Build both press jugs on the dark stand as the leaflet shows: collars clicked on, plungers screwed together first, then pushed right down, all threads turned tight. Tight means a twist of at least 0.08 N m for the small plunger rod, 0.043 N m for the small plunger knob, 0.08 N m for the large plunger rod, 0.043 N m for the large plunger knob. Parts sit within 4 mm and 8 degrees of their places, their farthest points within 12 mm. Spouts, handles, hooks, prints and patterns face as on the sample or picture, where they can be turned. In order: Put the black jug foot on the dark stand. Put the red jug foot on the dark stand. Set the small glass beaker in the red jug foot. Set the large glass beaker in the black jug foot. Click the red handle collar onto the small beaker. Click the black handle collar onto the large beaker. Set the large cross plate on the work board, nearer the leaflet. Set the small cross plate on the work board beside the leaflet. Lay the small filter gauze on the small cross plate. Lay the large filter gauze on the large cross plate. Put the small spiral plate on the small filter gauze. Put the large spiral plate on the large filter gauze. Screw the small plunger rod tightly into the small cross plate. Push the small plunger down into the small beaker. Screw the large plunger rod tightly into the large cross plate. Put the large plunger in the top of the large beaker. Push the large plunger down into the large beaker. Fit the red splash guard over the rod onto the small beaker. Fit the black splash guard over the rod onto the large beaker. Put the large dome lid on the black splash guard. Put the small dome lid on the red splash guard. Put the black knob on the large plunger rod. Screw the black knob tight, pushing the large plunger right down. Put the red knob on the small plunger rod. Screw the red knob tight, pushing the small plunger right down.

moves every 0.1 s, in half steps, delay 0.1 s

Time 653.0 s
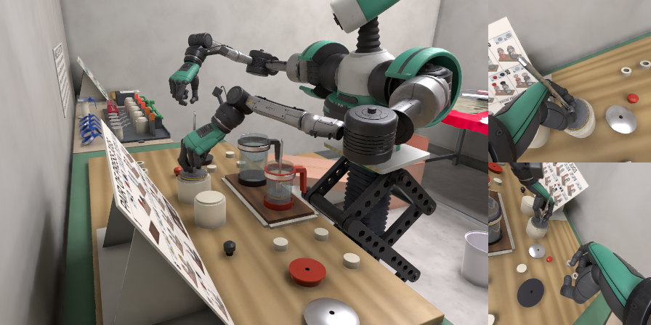C521 R456559532500600499454499411011t518528607i517566608m507543574r490540566l479539559e517535617 L468589471483595527585500553009t514466624i524443625m507440626r490457556l478458551e560548411

L499510498499514498500t501497499i499502499l501501502
L496510495499556498500i499501500m500502499r500501503l501501503
L496508495500580497500t500495499i499502500m500503499
L497508497500590497500t500490498i499504499m500503499r500500501l500500501
L494510499500590500500t498489497i499506498m500503499r500499498l500499498e508498494
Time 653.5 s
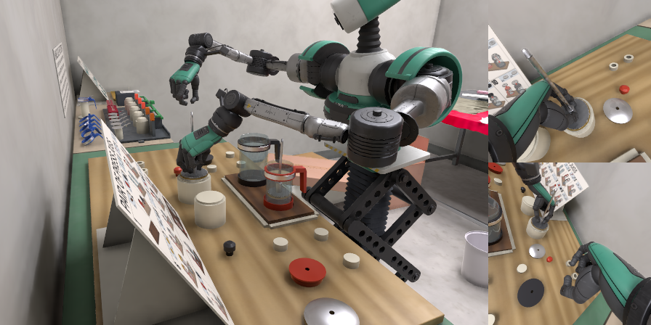C521 R457559532500600499454499411011t518528607i517566608m507543574r490540566l479539559e517535617 L468590471494595530597499522009t517466624i523442626m506443625r490458560l479459554e562548410

L496512501500588500500t496491497m500502500
L497512503500588500500t494493498i500504499m500500501r500499498
L497512503502588499500t494495498i500503499m500499501r500500499
L497510503502592499500r500501501l500501501
L498512504502588499500t494496499m501497502r500501502l500501502
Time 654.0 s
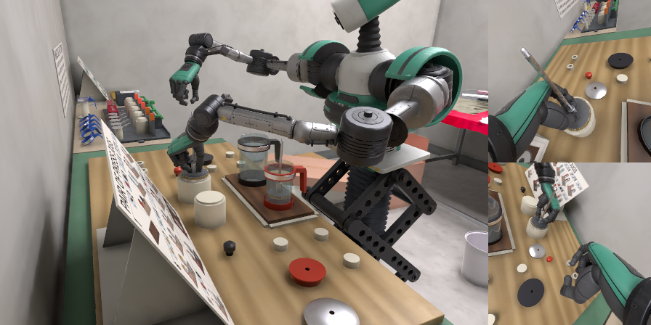C521 R457559532500600499454499411011t518528607i517566608m507543574r490540566l479539559e517534617 L467590471517595525584499446008t519467625i524443626m506445623r490457557l478459552e559549414

L498510504502576499500t494494498e437480587
L498510504502556499500t493490497i499504499e449474579
L500510503502530499500t495491497r500500499l501500499
hold
hold
